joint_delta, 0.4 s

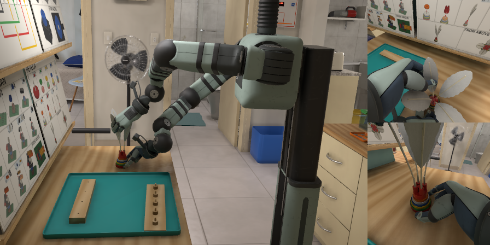R joints 46 16 95 80 38 97 29, 526 -112 815, 71 8 -70, 12 -99 0, 32, tips 12 8 104, 13 69 106, 5 37 53, -8 36 47. L joints 94 -8 67 80 70 36 74, 556 -83 964, 44 -55 -71, -56 -79 26, 0, tips 13 -33 105, 20 -46 106, 4 -46 106, -8 -36 47. Torso joints 816. Base. Camera 325 1257 1364, -1 -96 -27, -100 0 4

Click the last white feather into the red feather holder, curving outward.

R500500500500500500500512t500492500i500509500m500498507r500499505 L500500500500500500500518t500510500i500491500m500491500r500501505 B500500500
